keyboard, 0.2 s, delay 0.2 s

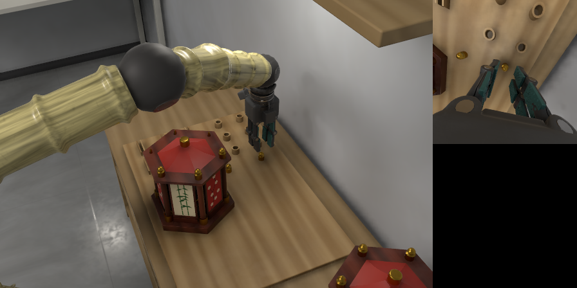R 84 888 1055, 0 100 -1, 90 1 43, 32. Base. Camera 974, -3 65 76, 100 5 0

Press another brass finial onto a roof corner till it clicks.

> f7 x8
